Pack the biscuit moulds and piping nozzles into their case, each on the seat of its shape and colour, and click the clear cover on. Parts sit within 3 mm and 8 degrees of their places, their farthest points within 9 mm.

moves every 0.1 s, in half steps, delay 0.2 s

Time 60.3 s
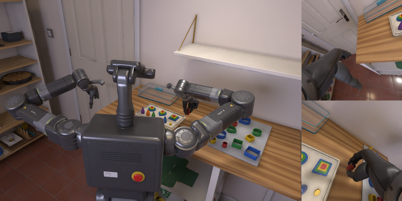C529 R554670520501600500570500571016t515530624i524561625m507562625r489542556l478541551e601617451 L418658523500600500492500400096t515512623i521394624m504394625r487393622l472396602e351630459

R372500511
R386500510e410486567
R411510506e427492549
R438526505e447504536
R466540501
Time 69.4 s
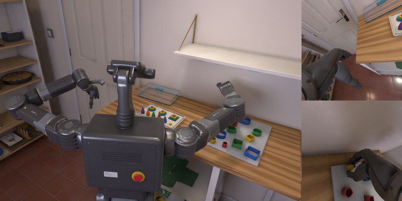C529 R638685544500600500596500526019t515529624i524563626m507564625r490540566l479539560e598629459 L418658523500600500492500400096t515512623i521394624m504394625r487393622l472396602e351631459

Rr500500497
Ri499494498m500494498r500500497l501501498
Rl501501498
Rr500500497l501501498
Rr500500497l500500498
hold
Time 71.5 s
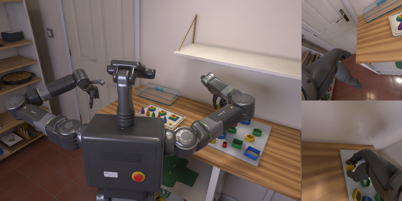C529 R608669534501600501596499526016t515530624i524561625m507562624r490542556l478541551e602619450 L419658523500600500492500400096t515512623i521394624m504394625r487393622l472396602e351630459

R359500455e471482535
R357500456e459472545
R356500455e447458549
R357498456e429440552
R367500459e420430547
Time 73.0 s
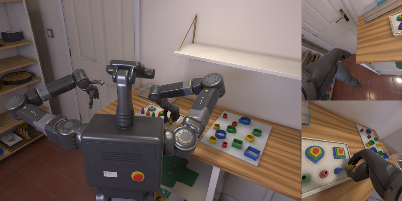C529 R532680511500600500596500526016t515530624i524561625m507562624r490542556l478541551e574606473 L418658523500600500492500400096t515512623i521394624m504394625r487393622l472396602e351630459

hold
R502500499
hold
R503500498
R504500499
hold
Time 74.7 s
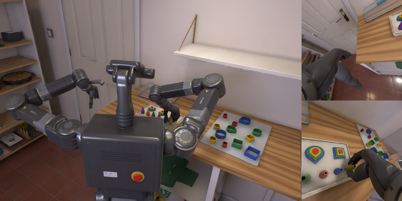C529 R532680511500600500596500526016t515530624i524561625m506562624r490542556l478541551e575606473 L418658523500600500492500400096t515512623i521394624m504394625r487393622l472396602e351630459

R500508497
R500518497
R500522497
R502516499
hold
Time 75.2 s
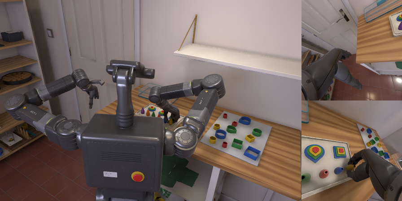C529 R532682511500600500596500526016t515531624i524561625m506562624r490543556l478541551e574607474 L418658523500600500492500400096t515512623i521394624m504394625r487393622l472396602e351630459

hold
hold
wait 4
Rt500506499i500497499m500497499
Rt499500500i500499500m500499500
Rt500499500i500501500m500501500
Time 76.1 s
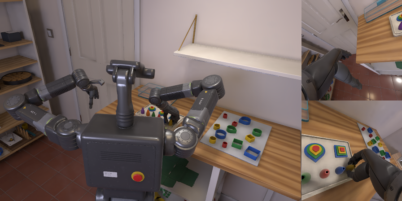C529 R532684511500600500596500526016t515530624i524561625m506562624r490543556l478541551e574608474 L418658523500600500492500400096t515512623i521394624m504394625r487393622l472396602e351630459

Rt500499500i500502500m500502500
Rt500499500i500503500m500503500
R502494496t500498500i500503500m500503500
R502484496t500491500i500510500m500509500r500499502l500499503
R502472499t500487500i500514500m500513500r500498506e498480491
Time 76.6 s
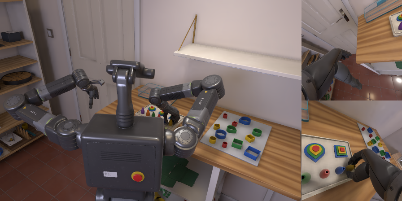C529 R532684511500600500596500526021t515528624i524564625m506565625r490543556l478541551e574608474 L418658523500600500492500400096t515512623i521394624m504394625r487393622l472396602e351630459

R502454499r500499505l501498506
R506440498500498500500l501499503
R519440498r500500502
R539452498500496500500r500500502l500500502
R563472499500494500500
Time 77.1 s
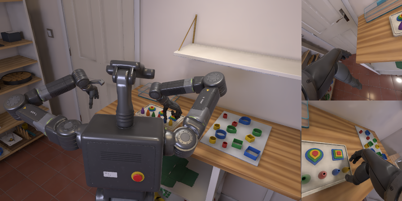C529 R533674511500600500596500527047t514515624i524578625m506578625r490541562l478539556e575604471 L418658523500600500492500400096t515512623i521394624m504394625r487393622l472396602e351631459

R587488498500492500500r500500502
R613500499500490500500r500500502l501500502e582518429
R628502499500488500500e586524415
R636500499500486500500r500499501e585534407
R636502499500486500500r500499501e576542406
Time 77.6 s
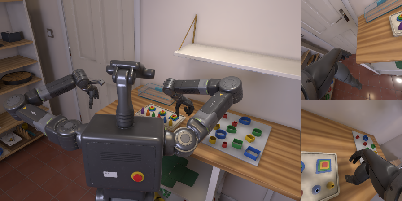C529 R553669511500600500594500534048t515515624i524578625m506578625r490541565l479539559e589604459 L418658523500600500492500400096t515512623i521394624m504394625r487393622l472396602e351631459

R637502500502486499500e566548406
R638502502502484499500
R635502501502484499500
R635502501502486499500
R637504500502488499500
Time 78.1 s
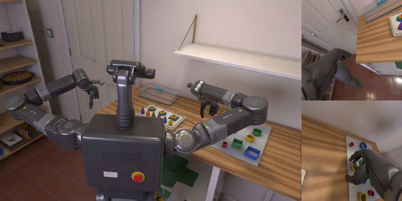C529 R588670512499600500589501546048t515515624i524578625m506578625r490540566l479539559e608615435 L418658523500600500492500400096t515512623i521394624m504394625r487393622l472396602e351630459

R632506501502488499500
R617514501500488497500
R598518502500492497500
R572518502502494499500
R548514500
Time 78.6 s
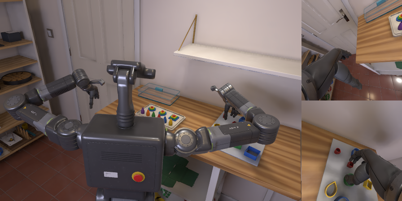C529 R621673512500600500583500555048t515515624i524578625m506578625r490540566l479539559e614627420 L419658523500600500492500400096t515512623i521394624m504394625r487393622l472396602e351630459

R523508500
hold
hold
R497496500
hold
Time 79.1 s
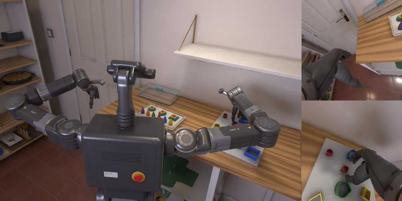C529 R630676512500600500582500557048t515515624i524578625m506578625r490540566l479539559e614630418 L419658523500600500492500400096t515512623i521394624m504394625r487393622l472396602e351630459

hold
hold
hold
R496498501
R494498502
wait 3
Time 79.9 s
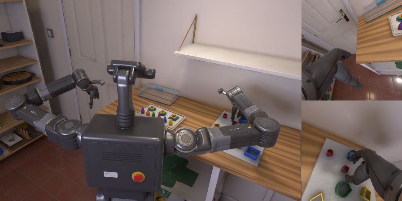C529 R630676512500600501582500557048t515515624i524578625m506578625r490540566l479539559e614629418 L419658523500600500492500400096t515512623i521394624m504394625r487393622l472396602e351630459

R499496498
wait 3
R498516501t500506500i500494500m501495500
R498532501t500511500i500489500m501490500
R498540501t500512500i500488500m500489500
R500532500t500510500i499489500m500489500
R500522500t500508500i499495500m500496500
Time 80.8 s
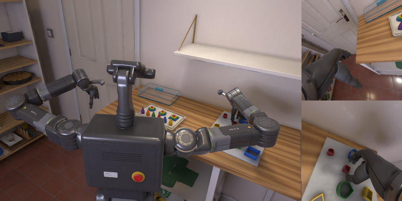C529 R630679513500600501582500557039t515519624i524573625m507573625r490540566l479539559e614630419 L419658523500600500492500400096t515512623i521394624m504394625r487393622l472396602e351630459

R499512498t500502500i500497500m500496500
Rm499500500
Rt501506498i500496499m500497499r500500498l500500499
Rt502512497i499494498m500495498r500500497l500500497
Rt502512497i499493498l501500497
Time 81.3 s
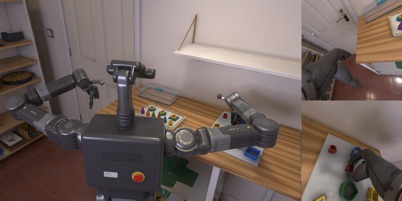C529 R630684513500600501582500557022t514527624i524564626m506565625r490540566l479539559e614631419 L419658523500600500492500400096t515512623i521394624m504394625r487393622l472396602e351630459

Rt502513497i499492498m500493498r500500497
Rr500500497l501501498
Rl500500498
Rr500500497l500500498
Rm499494498l500500498
Rr500501497l500501498
hold
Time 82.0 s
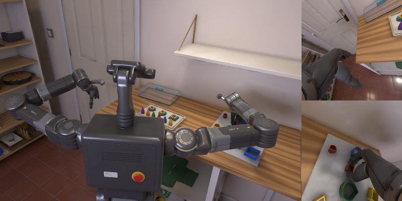C529 R630684513500600501582500557019t515529624i524563625m507563625r490540560l479540554e614631419 L419658523500600500492500400096t515512623i521394624m504394625r487393622l472396602e351630459

R500488500
R499470498r500501498l500501498
R497446500500498500500
R493430501
R482430503500496500500r500502499
R465446504
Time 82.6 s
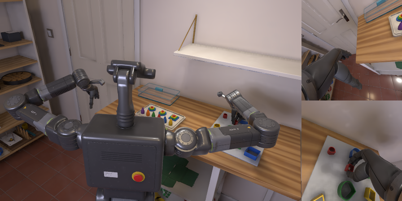C529 R630679513500600500582500557019t515528624i524563625m506563625r490541556l478541551e614630419 L419658523500600500492500400096t515512623i521394624m504394625r487393622l472396602e351630459

R441468508497494500500
R415486515500492500500
R392496521500490500500
R375500521500488500500e487472543
R364498524500486500500
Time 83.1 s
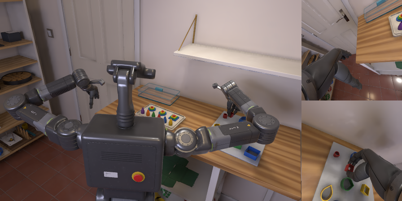C529 R619668515500600500579500561019t515528624i524563625m506563625r490543556l478541551e614627422 L419658523500600500492500400096t515512623i521394624m504394625r487393622l472396602e351630459

R363498523500484500500
R363500523498484501500
R363500523498484501500e467464571
R363500523500486500500e459458575
R365498521501486502500e450464579
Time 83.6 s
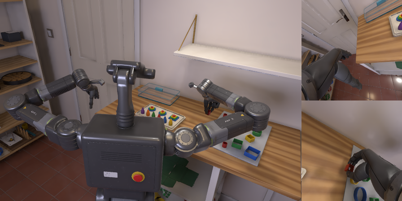C529 R589669520501600500572499569019t515528624i524563625m506563625r490543556l478541551e609620435 L418658523500600500492500400096t515512623i521394624m504394625r487393622l472396602e351630459

R368498522501486502500e444472581
R379500520498488501500e440474577
R398504516498490501500e443478564
R423514512
R449526506501496502500
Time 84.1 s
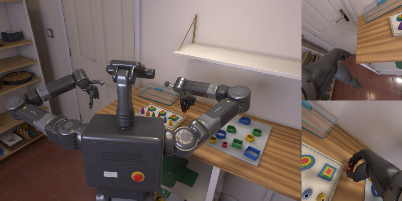C529 R551669527500600500562500578019t515528624i524563625m506563625r490543556l478541551e596611456 L418658523500600500492500400096t515512623i521394624m504394625r487393622l472396602e351630459

R472534504
R489530499
Rt501514496
R500502497
hold
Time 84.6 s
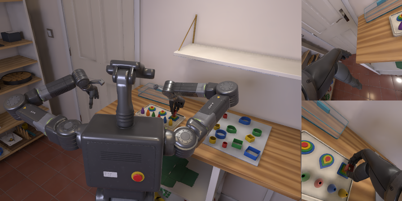C529 R539676529500600500560500580019t515528624i524563625m506563625r490543556l478541551e588612464 L418658523500600500492500400096t515512623i521394624m504394625r487393622l472396602e351631459

hold
hold
R503498498
R505498496
R505498496
hold
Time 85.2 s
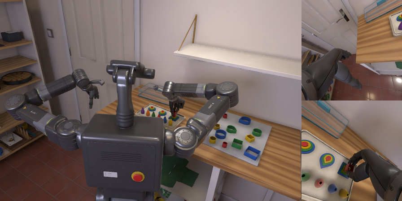C529 R539676529500600500560500580019t515529624i524563625m506563625r490543556l478541551e588612465 L418658523500600500492500400096t515512623i521394624m504394625r487393622l472396602e351631459

hold
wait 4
R502506499500502500500
R502512499500504500500
R502514499
R502510499
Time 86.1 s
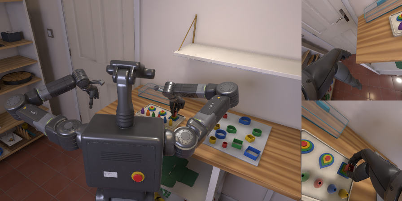C529 R539677529500600500561500580019t515529624i524563625m506563625r490543556l478541551e589613464 L418658523500600500492500400096t515512623i521394624m504394625r487393622l472396602e351630459

R500506497
hold
hold
hold
hold
hold
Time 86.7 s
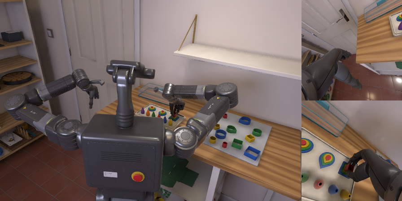C529 R539679529500600500561500579019t515529624i524563625m506563625r490543556l478541551e588614465 L418658523500600500492500400096t515512623i521394624m504394625r487393622l472396602e351631459

hold
Rt500507498i499496499m500497499
R502498499t500499500i500499500m500499500
Ri500501500m500501500
Rt500499500i500502500m500502500
Rt500499500i500503500m500503500
R500496497t500498500i500503500m500503500
R500486497t500492500i500510500m500508500r500498504l500499503
R502472496t501489500i500512500m500511500
R507460492t501492500r500498507l501498506
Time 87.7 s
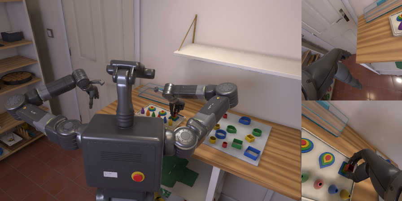C529 R539679529500600500561500579026t514525624i524566626m506567625r490543556l478541551e588614465 L418658523500600500492500400096t515512623i521394624m504394625r487393622l472396602e351631459

R512452486500496500500l501499504e514480476
R526460472500494500500t500499500m500502500l500500502e526482462
R541474458500492500500r500500502l500500502
R559490436500490500500r500500502
R576496421500488500500
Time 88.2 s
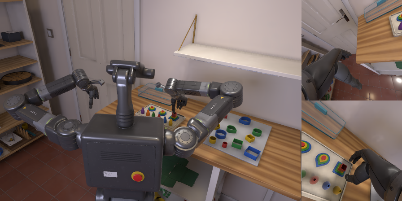C529 R543670525500600500559500581046t515516624i524578626m506578625r490541563l478540557e591610460 L418658523500600500492500400096t515512623i521394624m504394625r487393622l472396602e351630459

R587500410500484500500r500500502l500500502
R590502405500482500500
R591502402500482500500l501500501
R592502401500480500500
R591502402500480500500
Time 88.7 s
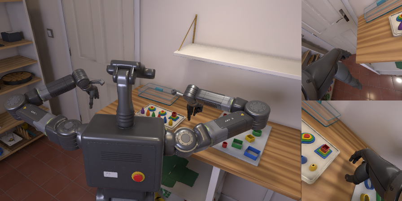C529 R563670504500600500548500588047t515516624i524578626m506578625r490541566l478539559e609620434 L418658523500600500492500400096t515512623i521394624m504394625r487393622l472396602e351630459

R592504403499482498500
R590506405497482500500e473620361
R589510406497482500500
R576516418500486500500
R567522430499490498500
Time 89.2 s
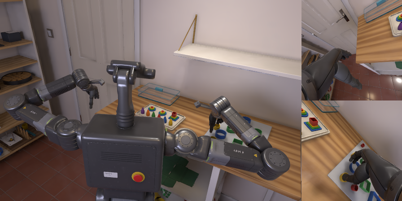C529 R586671479500600500533500595047t515516624i524578626m506578625r490541566l479539559e613647393 L418658523500600500492500400096t515512623i521394624m504394625r487393622l472396602e351630459

R549520449499492498500
R534516466e472532464
R516510485
R505502496
hold
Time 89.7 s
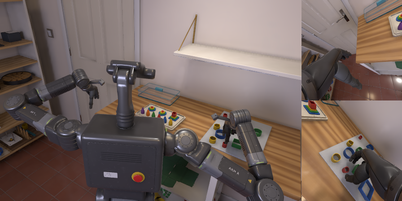C529 R600675465500600501526499597047t515516624i524578626m506578625r490541566l479539559e602664374 L418658522500600500492500400096t515512623i521394624m504394625r487393622l472396602e351630459

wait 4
R498500504
hold
R498500504
hold
hold
